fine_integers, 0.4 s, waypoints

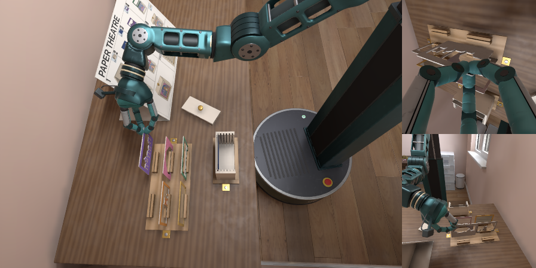R 661 67 160, 8 49 -87, -62 -66 -43, 0, tips 0 -6 151, 5 3 151, -8 5 151. Base. Camera 475 396 788, 3 -41 -91, -98 15 -10
66052,6696,15977,-24703,8871,1261,0,0,-628,15092,528,305,15144,-832,481,15116,0,0,0

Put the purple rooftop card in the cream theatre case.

65891,6747,19994,-24698,8869,1264,2159,0,1348,13723,-2114,-1204,12922,1767,-1019,13112,-4,0,-4
